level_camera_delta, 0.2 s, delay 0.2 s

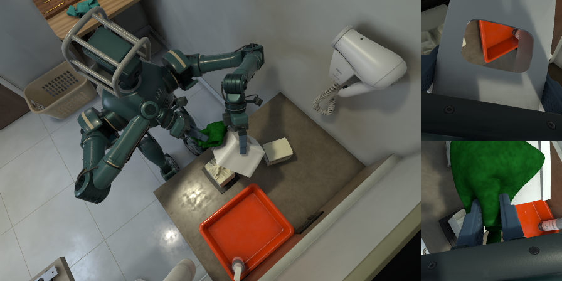R -103 732 309, 77 59 -23, 25 -61 -75, 19. L 16 748 287, 2 78 -62, 25 -61 -76, 105. Base. Camera 1047, -10 92 37, 99 11 0

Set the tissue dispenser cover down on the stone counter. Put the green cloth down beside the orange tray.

R529535453514521499492 L547525464505515485485 B500500500
